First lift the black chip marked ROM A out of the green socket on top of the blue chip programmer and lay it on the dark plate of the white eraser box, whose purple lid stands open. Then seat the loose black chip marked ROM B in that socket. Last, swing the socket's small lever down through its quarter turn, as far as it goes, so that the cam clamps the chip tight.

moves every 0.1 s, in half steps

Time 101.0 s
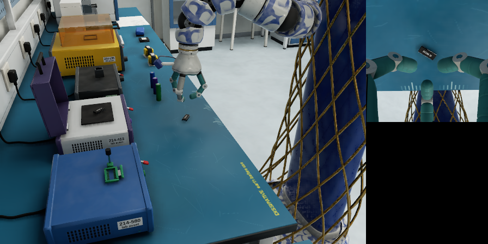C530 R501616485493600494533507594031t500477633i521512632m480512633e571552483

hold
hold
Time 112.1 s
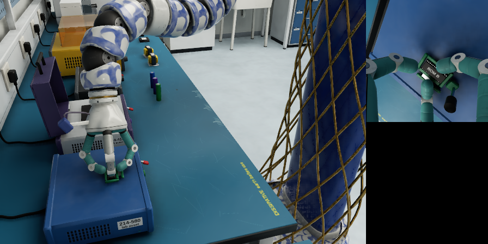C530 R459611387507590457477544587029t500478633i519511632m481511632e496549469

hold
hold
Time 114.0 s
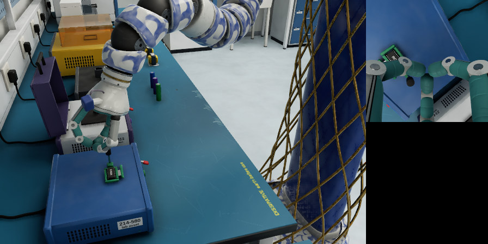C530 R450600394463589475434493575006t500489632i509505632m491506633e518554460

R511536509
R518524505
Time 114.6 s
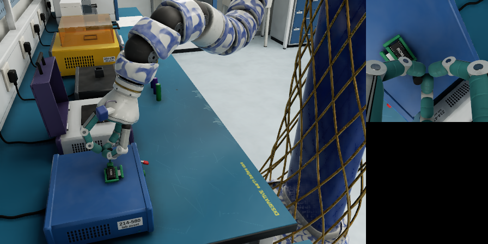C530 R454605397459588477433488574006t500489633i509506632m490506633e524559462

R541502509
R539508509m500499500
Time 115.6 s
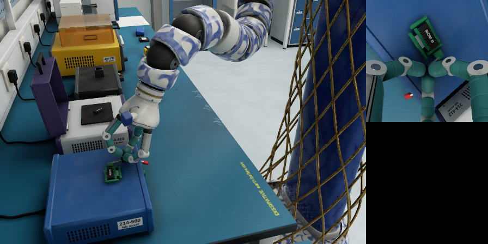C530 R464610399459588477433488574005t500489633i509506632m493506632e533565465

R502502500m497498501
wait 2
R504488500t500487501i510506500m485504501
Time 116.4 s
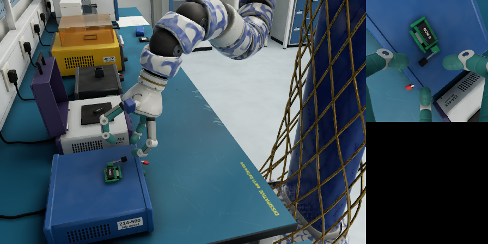C530 R466602400459588477433489574053t500466634i527516633m467517633e535563464

R544402528t500502500m505500501
R546412530m504499500
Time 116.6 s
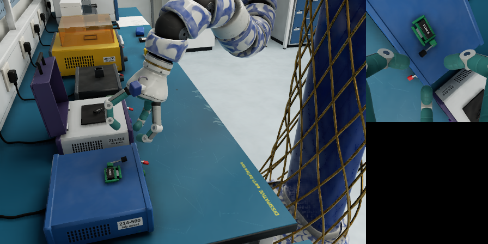C530 R470594403459588476433489574051t500467633i528516633m470517633e537561464

R542430526
R529454518
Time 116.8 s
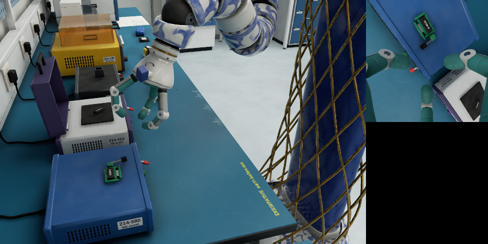C530 R473588405459588476433489574050t500468634i528516633m471516633e540559464

hold
hold
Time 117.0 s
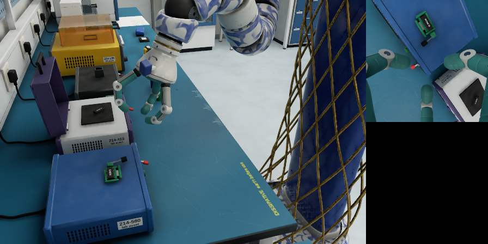C530 R474587406459588477433489574050t500468634i528516633m471516633e541558464

hold
hold
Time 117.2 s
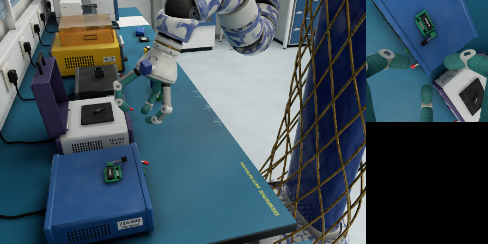C530 R474587406459588477433488574050t500468634i528516633m471516633e541558464

hold
hold
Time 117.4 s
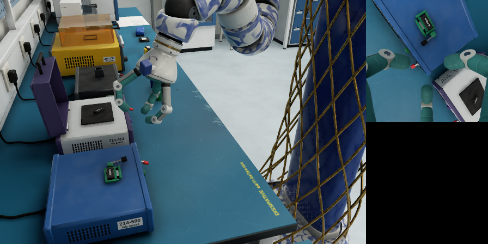C530 R474587406459588477433488574050t500468634i528516633m471516633e541558464

hold
hold
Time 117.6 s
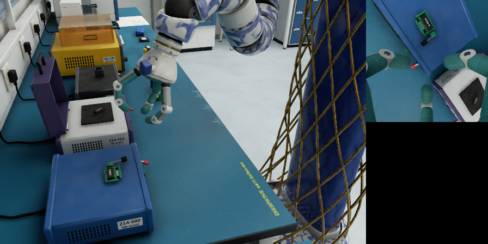C530 R474587406459588477433488574050t500468634i528516633m471516633e541558464

hold
hold
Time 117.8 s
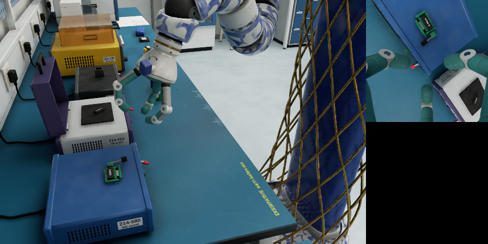C530 R474587406459588477433488574050t500468634i528516633m471516633e541558464

done
